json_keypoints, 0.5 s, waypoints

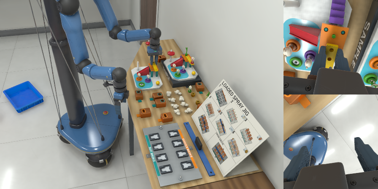R 388 -403 903, 0 0 -100, -5 -100 0, 94. L 509 68 913, -1 0 -100, 94 35 0, 21. Base. Camera 681 -1436 1894, -13 75 -64, 98 18 1
{"right": {"points": [387.6, -402.6, 1022.6, 390.9, -345.9, 902.5, 384.7, -459.7, 902.7]}, "left": {"points": [509.4, 67.4, 1033.1, 528.1, 74.8, 913.0, 489.3, 60.4, 913.2]}, "base": [0.0, 0.0, 0.000]}

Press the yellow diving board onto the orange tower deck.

{"right": {"points": [387.3, -402.3, 1022.9, 390.6, -345.5, 902.8, 384.4, -459.3, 903.0]}, "left": {"points": [512.8, 60.9, 1027.0, 521.7, 64.0, 906.9, 503.0, 56.9, 907.0]}, "base": [0.0, 0.1, 0.000]}
